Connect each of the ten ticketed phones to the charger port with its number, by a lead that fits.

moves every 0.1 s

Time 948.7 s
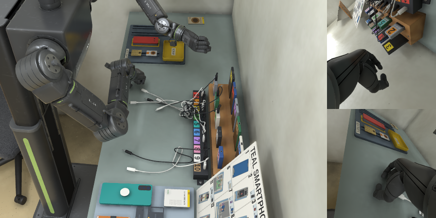C544 R471774566490599508562500578010t515524591i514555592m506537558r491534551l482534546e459731468 L550726572598514513487500599006t514474590i515447592m505463562r491466555l482468550e458679634

R500492498l501499503
R502485497r500501503
R506477492500498500500m500500501r500500502l500500502
R511472486500496499500
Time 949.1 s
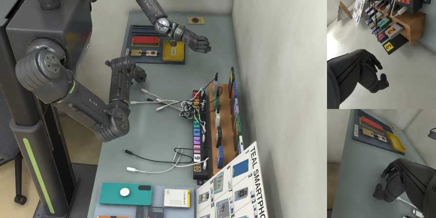C544 R472770565490599508562500579011t515523591i514556592m506537562r492534555l482533550e460730467 L550726572598514513487500599006t514474590i515447592m505463562r491466555l482468550e458679634

R521472474499492498500
R529475465498489496500e529478467
R535478457497486495500
R536479454497485495500
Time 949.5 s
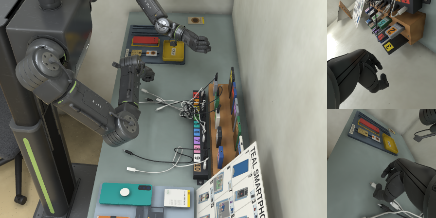C544 R480762556493600506553499585011t515523591i514556592m506537562r492534555l482533550e468725458 L550726572598514513487500599006t514474590i515447592m505463562r491466555l482468550e458679634

R537479454497485495500
R537479454497485495500
R537479455497485495500
R533480458498486496500
